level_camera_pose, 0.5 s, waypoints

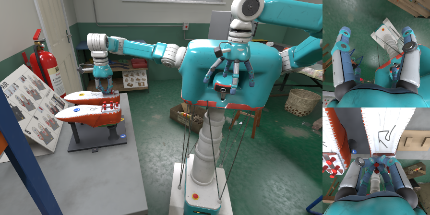R -250 343 724, 0 100 0, 50 0 87, 5, tips 0 -8 122, 9 0 123, 0 10 122, -9 0 122. L 228 209 532, 0 100 0, -99 0 16, 126, tips 0 73 123, 73 0 123, 0 -73 123, -73 0 123. Base. Camera 535, 1 51 86, 100 -2 0
R437586431500600500550500587005t500500500i500500500m500500500r500500500 L557552383500600500401500516126t500500500i500500500m500500500r500500500 B500500500

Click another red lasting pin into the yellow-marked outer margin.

R437587431500600500550500587000t500514491i478501485m500480487r521501485
